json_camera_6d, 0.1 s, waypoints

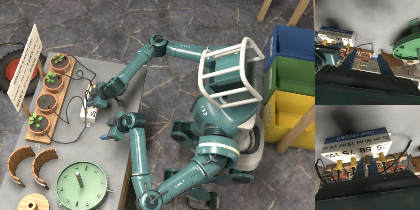R -306 -11 1781, -65 32 69, -8 88 -47, 13. L -214 103 1635, -65 21 73, -25 85 -46, 60. Base. Camera 1659, 7 -47 -88
{"right": {"position": [-0.306, -0.011, 1.781], "rotation": [0.756, 0.362, 0.545, -0.079, 0.877, -0.474], "gripper": 0.013}, "left": {"position": [-0.214, 0.103, 1.635], "rotation": [0.722, 0.484, 0.495, -0.251, 0.849, -0.465], "gripper": 0.060}, "base": [0.000, 0.000, 0.000]}

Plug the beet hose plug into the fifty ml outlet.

{"right": {"position": [-0.306, -0.012, 1.779], "rotation": [0.756, 0.364, 0.544, -0.080, 0.877, -0.475], "gripper": 0.000}, "left": {"position": [-0.214, 0.103, 1.635], "rotation": [0.725, 0.481, 0.494, -0.251, 0.852, -0.460], "gripper": 0.060}, "base": [0.000, -0.001, 0.000]}
